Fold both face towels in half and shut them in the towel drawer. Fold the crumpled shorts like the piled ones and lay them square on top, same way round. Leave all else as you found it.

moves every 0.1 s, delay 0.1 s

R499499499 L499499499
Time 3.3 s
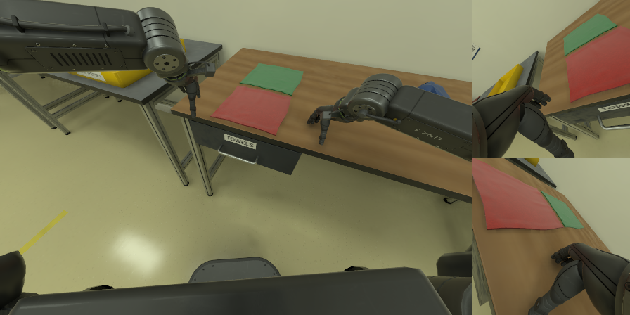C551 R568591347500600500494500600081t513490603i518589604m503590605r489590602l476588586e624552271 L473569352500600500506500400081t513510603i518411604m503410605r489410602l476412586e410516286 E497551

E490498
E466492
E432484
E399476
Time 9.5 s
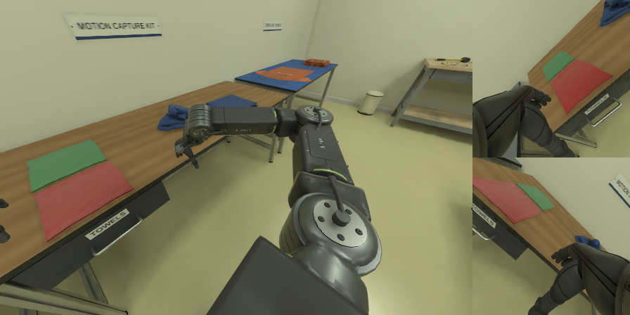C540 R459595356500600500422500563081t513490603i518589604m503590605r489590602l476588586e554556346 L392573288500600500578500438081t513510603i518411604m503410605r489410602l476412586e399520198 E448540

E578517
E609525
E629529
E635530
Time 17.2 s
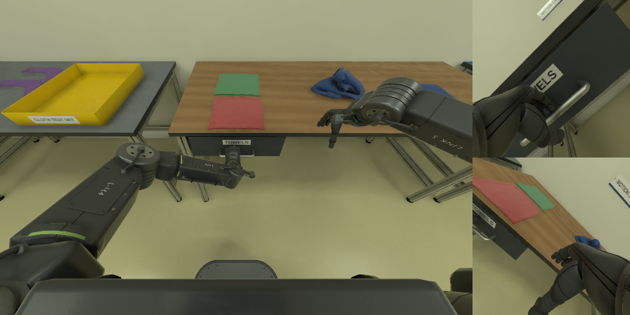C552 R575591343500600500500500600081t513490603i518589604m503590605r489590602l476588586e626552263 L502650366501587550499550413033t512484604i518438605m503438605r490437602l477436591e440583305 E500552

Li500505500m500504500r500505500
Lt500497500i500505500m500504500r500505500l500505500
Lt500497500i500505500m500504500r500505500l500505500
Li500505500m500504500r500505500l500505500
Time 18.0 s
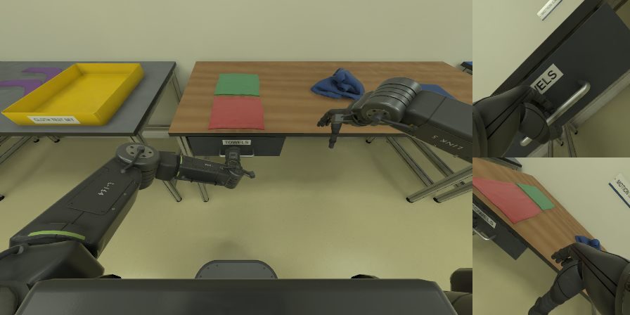C552 R575591343500600500500500600081t513490603i518589604m503590605r489590602l476588586e626552263 L502650366501587550499550413016t513476604i518449606m503447605r489448603l477448592e440583305 E500552

Lt500496500i500500499m500505500l500502500
Lm500505500r500499499l501499500
Lt500496500m500500499
Lt500496500i500499500m500499499
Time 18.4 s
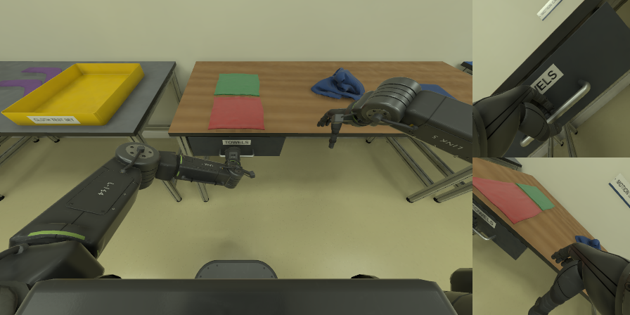C552 R575591343500600500500500600081t513490603i518589604m503590605r489590602l476588586e626552263 L502649366501587550499550413009t513472604i518450605m503452606r489448602l477450592e440583305 E500552

hold
Lt500496500
Lt500496500i500499500
hold
hold
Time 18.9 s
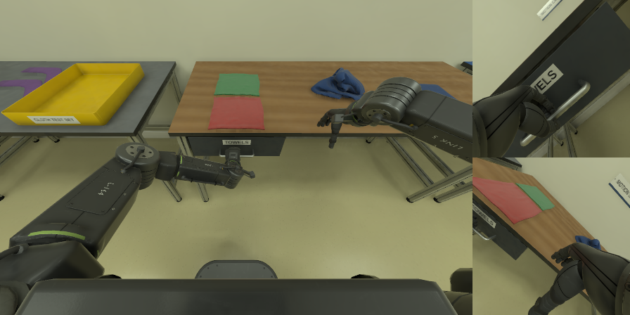C552 R575591343500600500500500600081t513490603i518589604m503590605r489590602l476588586e626552263 L502650366501587550499550413006t513467604i518448605m503450605r489448602l477449592e440583305 E500552

Lt501491497i500505499m500503499r500501500
Lt502480490i499511496m500506497r500503499l500501500
Lt504471484i499516494m500509496r501504499l500502499
Lt504473484i499514494r501505498l500503499
Lt503475486
hold
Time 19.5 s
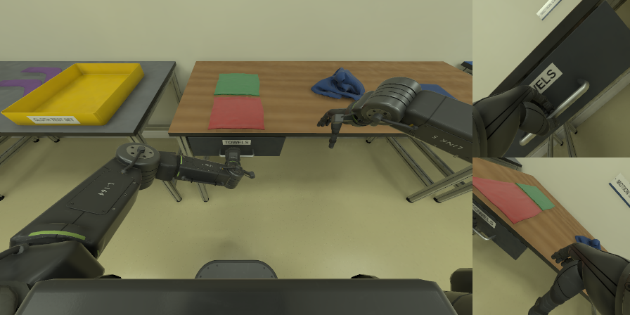C552 R575591343500600500500500600081t513490603i518589604m503590605r489590602l476588586e626552263 L502650366501587550498550413000t513463603i517452604m503453604r490449602l477449592e440583305 E500552

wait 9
L499497497t504474485i500513495m501506497r500503499l500502500
L499497495
L499497492
L500497491
L500497490
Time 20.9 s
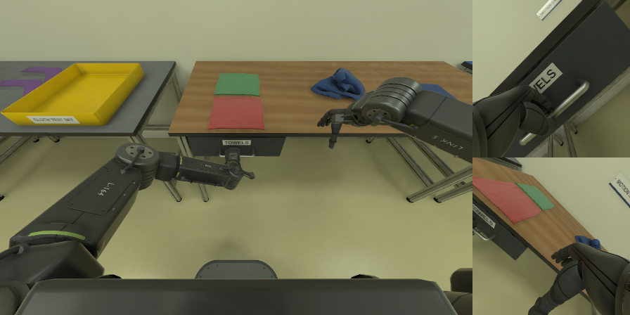C552 R575591343500600500500500600081t513490603i518589604m503590605r489590602l476588586e626552263 L502650365501587550498550413000t513463603i518451605m503452604r490449602l477448592e440583305 E500552

L500497489
L500497488
L500497488
L500497489
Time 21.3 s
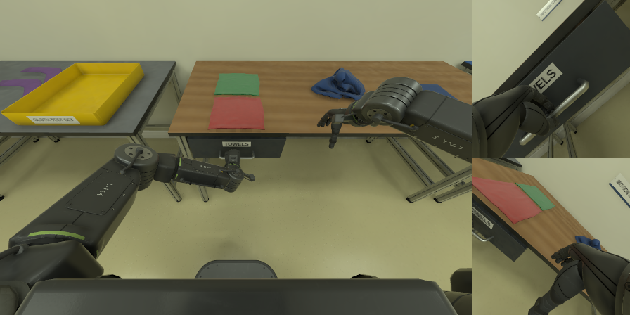C552 R575591343500600500500500600081t513490603i518589604m503590605r489590602l476588586e626552263 L502650363500587550498550413000t513463603i518452605m503452604r490449602l477448592e439583305 E500552

L500497490
L500497490
L500497490
L500497490
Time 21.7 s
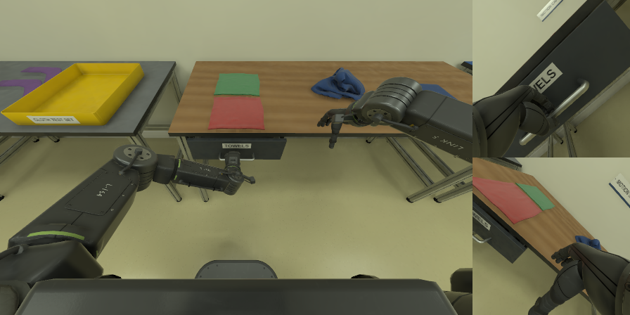C552 R575591343500600500500500600081t513490603i518589604m503590605r489590602l476588586e626552263 L502650360500587550498550413000t513463603i518452605m503453604r490449602l477448592e438584304 E500552

L500497490
L499497490
L499497490
L499497490
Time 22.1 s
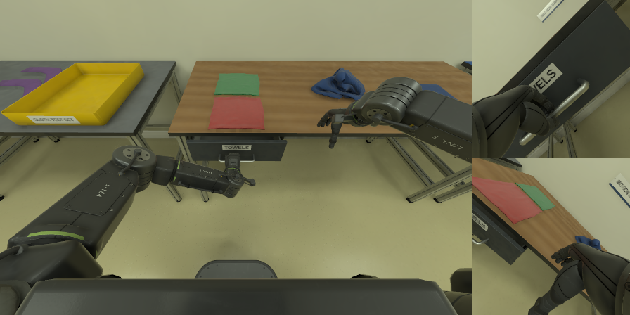C552 R575591343500600500500500600081t513490603i518589604m503590605r489590602l476588586e626552263 L502650358501587550498550413000t513463603i518452605m503453604r490449602l477448592e438584304 E500552

L500497490
L500497490
L500497490
L500497490
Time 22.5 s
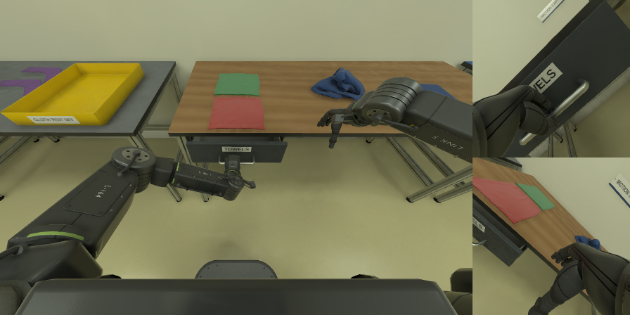C552 R575591343500600500500500600081t513490603i518589604m503590605r489590602l476588586e626552263 L502650355500587550498550413000t513463603i518452605m503453604r490449602l477448592e437585304 E500552

L499497490
L499497490
L499497490
L500497491
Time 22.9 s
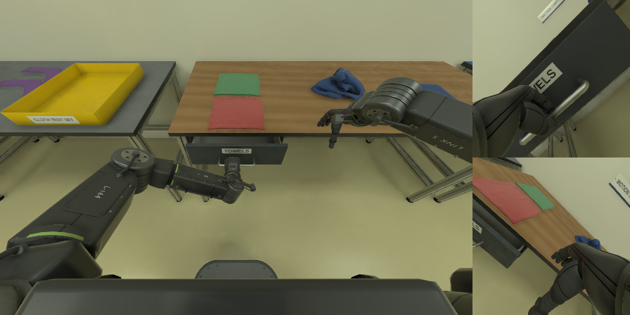C552 R575591343500600500500500600081t513490603i518589604m503590605r489590602l476588586e626552263 L502650352501587550498550413000t513463603i518452605m503453604r490449602l477448592e436585303 E500552

L500497491
L500497491
L500497490
L499497490
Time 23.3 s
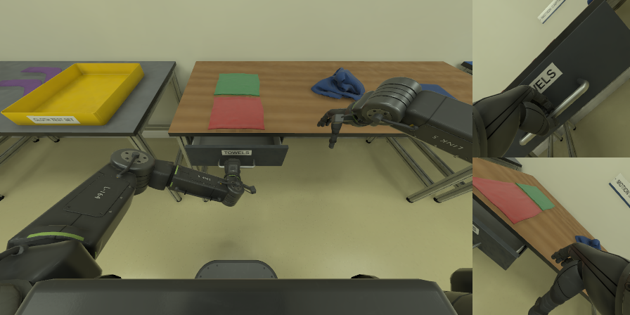C552 R575591343500600500500500600081t513490603i518589604m503590605r489590602l476588586e626552263 L502650350501587550498550413000t513463603i518452605m503453604r490449602l477448592e436586303 E500552

L499497490
L499497490
L499497490
L499497491
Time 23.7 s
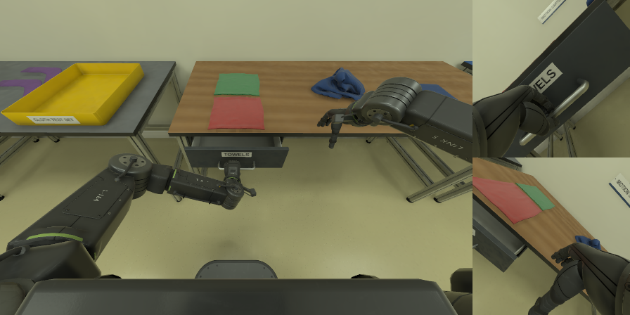C552 R575591343500600500500500600081t513490603i518589604m503590605r489590602l476588586e626552263 L502650347500587550498550413000t513463603i518452604m503453604r490449602l477448592e434588301 E500552

L499497491500499499500
L500497491
L499497490
L499497490
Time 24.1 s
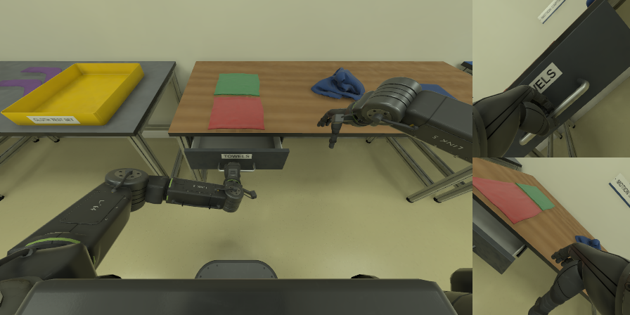C552 R575591343500600500500500600081t513490603i518589604m503590605r489590602l476588586e626552263 L502650345500587549499549413000t513463603i518452604m503453604r490449602l477448592e431596296 E500552

L499497490
L500497490
L499497490
L499497491
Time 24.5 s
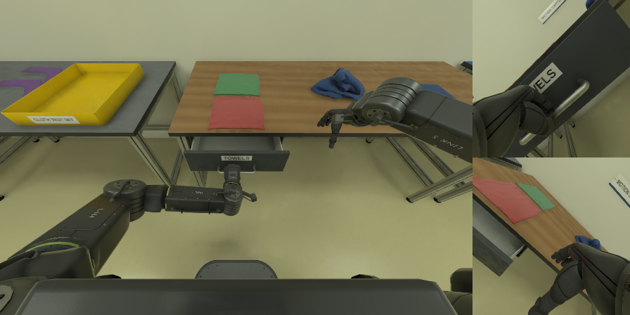C552 R575591343500600500500500600081t513490603i518589604m503590605r489590602l476588586e626552263 L502650342500587549499549413000t513463603i518452604m503453604r490449602l477448592e429602291 E500552

L499497491
L499497491
L499497490
L499497490
